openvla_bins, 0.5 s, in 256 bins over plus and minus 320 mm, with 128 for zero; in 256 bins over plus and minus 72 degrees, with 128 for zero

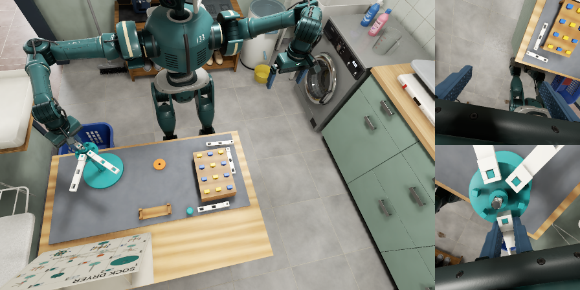R -563 -2 925, -6 49 87, -54 71 -44, 19. L 244 -229 846, -7 48 87, -96 21 -20, 110. Base. Camera 1070, 7 -49 -87

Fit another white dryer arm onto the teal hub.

130 129 129 128 128 126 0 128 128 128 128 128 128 255 128 128 128
